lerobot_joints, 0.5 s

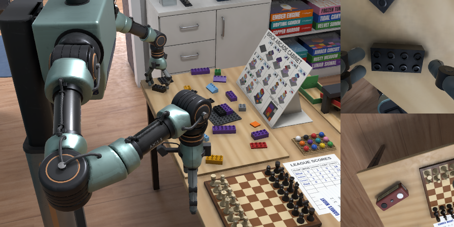R joints -3 72 133 75 -100 -49, 350 -359 327, 0 0 -100, 0 100 0, 126, tips 0 -75 146, 12 74 147, -12 74 147. L joints -22 61 57 79 -56 115, 235 689 47, 0 -1 -100, 87 -50 0, 72, tips 0 45 146, 12 -44 147, -12 -45 147. Torso joints 767. Base. Camera 318 -1230 1107, -2 84 -54, 100 0 -3
{"right_j1.pos": -3.2, "right_j2.pos": 72.2, "right_j3.pos": 132.8, "right_j4.pos": 74.6, "right_j5.pos": -99.6, "right_j6.pos": -49.0, "right_grip.pos": 100, "right_thumb_x.pos": 0.0, "right_thumb_y.pos": -74.9, "right_thumb_z.pos": 145.6, "right_index_x.pos": 11.5, "right_index_y.pos": 73.6, "right_index_z.pos": 146.7, "right_middle_x.pos": -11.5, "right_middle_y.pos": 73.6, "right_middle_z.pos": 146.7, "left_j1.pos": -22.3, "left_j2.pos": 61.3, "left_j3.pos": 57.4, "left_j4.pos": 78.6, "left_j5.pos": -56.4, "left_j6.pos": 115.1, "left_grip.pos": 57, "left_thumb_x.pos": 0.0, "left_thumb_y.pos": 45.1, "left_thumb_z.pos": 145.8, "left_index_x.pos": 11.5, "left_index_y.pos": -44.2, "left_index_z.pos": 146.8, "left_middle_x.pos": -11.5, "left_middle_y.pos": -44.6, "left_middle_z.pos": 146.8, "t1.pos": 767.4, "forward.pos": 0.0, "left.pos": 0.0, "turn_left.pos": 0.0}

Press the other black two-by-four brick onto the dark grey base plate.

{"right_j1.pos": -3.2, "right_j2.pos": 72.1, "right_j3.pos": 132.8, "right_j4.pos": 74.6, "right_j5.pos": -99.7, "right_j6.pos": -49.0, "right_grip.pos": 100, "right_thumb_x.pos": 0.0, "right_thumb_y.pos": -74.9, "right_thumb_z.pos": 145.6, "right_index_x.pos": 11.5, "right_index_y.pos": 73.6, "right_index_z.pos": 146.8, "right_middle_x.pos": -11.5, "right_middle_y.pos": 73.6, "right_middle_z.pos": 146.8, "left_j1.pos": -19.0, "left_j2.pos": 58.7, "left_j3.pos": 54.3, "left_j4.pos": 75.8, "left_j5.pos": -56.8, "left_j6.pos": 113.0, "left_grip.pos": 58, "left_thumb_x.pos": 0.0, "left_thumb_y.pos": 45.4, "left_thumb_z.pos": 145.8, "left_index_x.pos": 11.5, "left_index_y.pos": -44.5, "left_index_z.pos": 146.8, "left_middle_x.pos": -11.5, "left_middle_y.pos": -44.9, "left_middle_z.pos": 146.8, "t1.pos": 767.4, "forward.pos": 0.0, "left.pos": 0.0, "turn_left.pos": 0.0}
